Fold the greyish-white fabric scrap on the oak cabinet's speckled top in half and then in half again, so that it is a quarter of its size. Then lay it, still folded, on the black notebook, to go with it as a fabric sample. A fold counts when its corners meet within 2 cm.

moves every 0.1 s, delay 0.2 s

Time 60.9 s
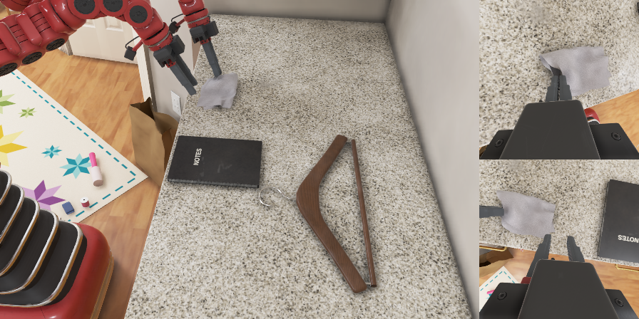C545 R473669491547588499499499400028e394619478 L487681525534588467476474407001e415628543

hold
R499499499
hold
hold
L499498499
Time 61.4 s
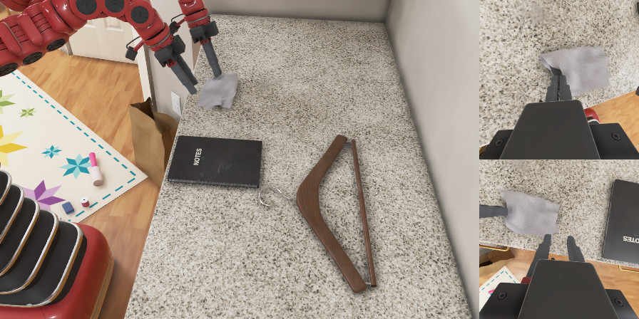C545 R473670492547588500500500400028e394620478 L487681525534588467476474407001e415628543

L499497498
R499498499
hold
hold
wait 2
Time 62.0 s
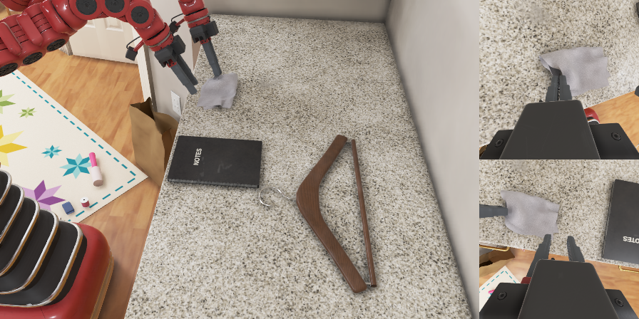C545 R473669492547588500500500400028e394620478 L487681525534588467476474407001e415628543

R502506502500498500500
R506515506500495501500
R508525508500492501500
R509531509500491501500 L500499499
R507532508501492501500
R504530506501494501500
